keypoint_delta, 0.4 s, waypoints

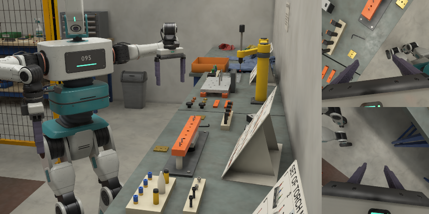R -438 512 1278, 1 100 -1, 37 -1 -93, 67. L 43 421 1897, 1 100 0, -88 0 -48, 128. Base. Camera 649, 0 28 96, 100 1 0

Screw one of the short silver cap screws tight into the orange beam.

R503501498499500500499500500 L502501499499500500499500501 B578504556
